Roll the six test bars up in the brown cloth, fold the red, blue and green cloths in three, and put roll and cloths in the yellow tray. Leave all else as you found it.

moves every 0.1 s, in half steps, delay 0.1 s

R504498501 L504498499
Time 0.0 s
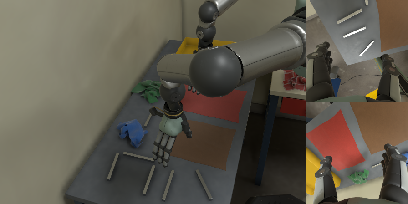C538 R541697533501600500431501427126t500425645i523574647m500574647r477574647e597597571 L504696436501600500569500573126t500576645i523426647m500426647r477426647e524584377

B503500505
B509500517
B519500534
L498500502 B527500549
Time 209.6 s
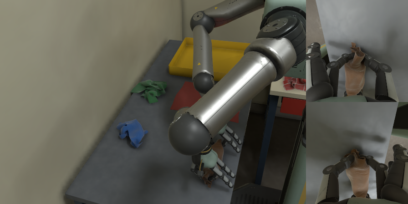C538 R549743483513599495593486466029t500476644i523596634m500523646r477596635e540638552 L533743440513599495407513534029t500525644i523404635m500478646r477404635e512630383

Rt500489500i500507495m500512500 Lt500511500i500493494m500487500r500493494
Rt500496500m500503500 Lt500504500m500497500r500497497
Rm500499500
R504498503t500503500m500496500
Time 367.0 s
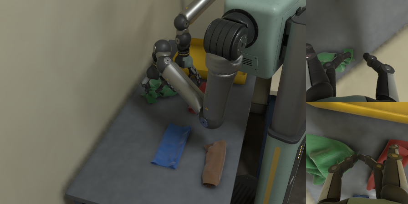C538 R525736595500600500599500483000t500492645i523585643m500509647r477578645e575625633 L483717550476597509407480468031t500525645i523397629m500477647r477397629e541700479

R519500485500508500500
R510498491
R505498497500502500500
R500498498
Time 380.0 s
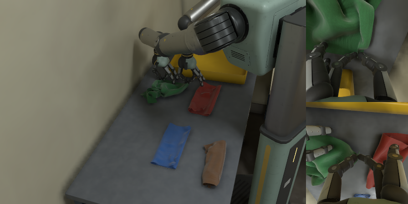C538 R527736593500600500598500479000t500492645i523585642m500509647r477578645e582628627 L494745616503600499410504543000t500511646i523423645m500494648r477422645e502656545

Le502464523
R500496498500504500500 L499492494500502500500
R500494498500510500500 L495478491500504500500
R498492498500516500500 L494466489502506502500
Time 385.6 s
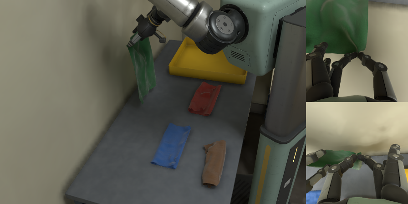C538 R479659597434571525535500594000t500492646i523586642m500508647r477578645e583573616 L464659559434571525465500406000t500511646i523423645m500494648r477422645e473563501

R504498499
hold
hold
hold
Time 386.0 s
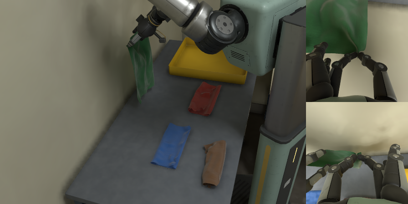C538 R479659597434571525535500594000t500492646i523586642m500508647r477578645e583573616 L464659559434571525465500406000t500511646i523423645m500494648r477422645e473563501

hold
hold
hold
hold
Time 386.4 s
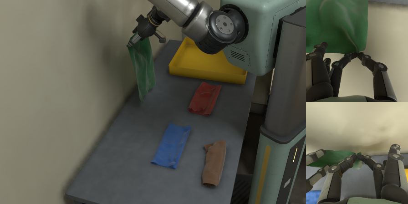C538 R479659597434571525535500594000t500492646i523587642m500508647r477578645e583573616 L464659559434571525465500406000t500511646i523423645m500494648r477422645e473563501

hold
hold
hold
hold
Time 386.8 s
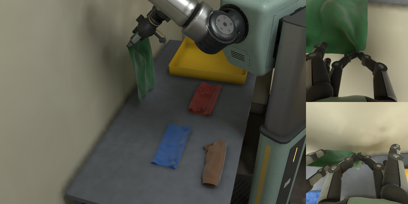C538 R479659597434571525535500594000t500492646i523587642m500508647r477578645e583573616 L464659559434571525465500406000t500511646i523423645m500494648r477422645e473563501

hold
hold
hold
hold
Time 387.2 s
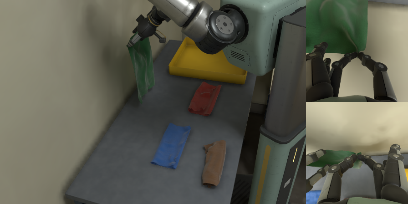C538 R479659597434571525535500594000t500492646i523587642m500508647r477578645e583573616 L464659559434571525465500406000t500511646i523423645m500494648r477422645e473563501

hold
hold
hold
hold
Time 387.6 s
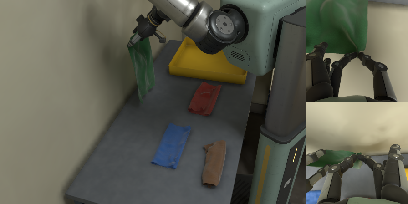C538 R479659597434571525535500594000t500492646i523587642m500508647r477578645e583573616 L464659559434571525465500406000t500511646i523423645m500494648r477422645e473563501

hold
hold
hold
R493500503 L493498503502500502500e500500500
R483500507502500502500 L483500505e503496496
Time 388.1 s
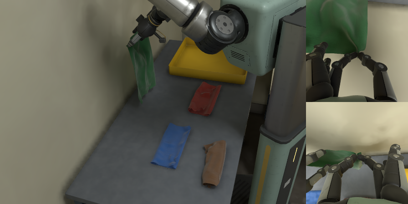C538 R478659597434571525535500594000t500492646i523587641m500508647r477578645e582573616 L464659559434571525465500406000t500511646i523423645m500494648r477422645e473563501

R472502511 L472502511502500502500e505494497
R465502514501500504500 L465504514501500504500e506492499
R470514511 L472514511e509494510
R485526506 L487524506e501506518
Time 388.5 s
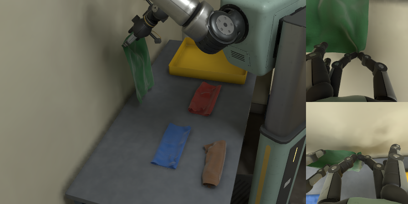C538 R471661600432569525535500594000t500492646i523587641m500508647r477578645e579576615 L457661562432569525465500406000t500511646i523423645m500494648r477422645e475561501

R509530497500498500500 L509528497500500498500e497512520
R528530493499500496500 L528532491499500496500
R537530488497500493500 L537530488497500493500
R539528486497500491500 L539526486497500491500
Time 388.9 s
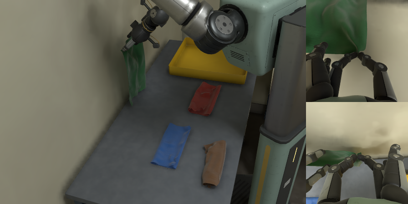C538 R473667599434571525535500594000t500492646i523587641m500508647r477578645e578579616 L459667561434571525465500406000t500511646i523423645m500494648r477422645e475563506

R539528486497500491500 L539526486497500491500
R537528484495500491500 L537528486497500491500
R537528486495500491500 L537530486496500489500
R537528488497500491500 L537528488496500489500
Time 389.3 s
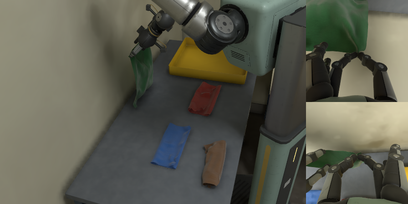C538 R481673596438575523535500594000t500492646i523587641m500508647r477578645e579580618 L467674558438575523465500406000t500511646i523423645m500494648r477422645e475566509

R537528486498500489500 L537526488497500491500
R537526486498500489500 L537526486497500491500
R539528486495500491500 L539528486495500491500
R537528488495500491500 L537528488495500491500e506512525
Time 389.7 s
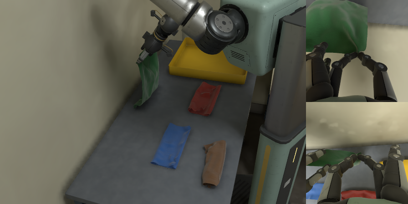C538 R489680593444580521535500594000t500492646i523587641m500508647r477578645e579582618 L474680555444580521465500406000t500511646i523423645m500494648r477422645e475568513

R537528488497500491500 L537528488497500491500
R537526488497500491500 L537526486497500491500
R537528486496500489500 L537528486495500491500
R537528486496500489500 L537528486496500489500
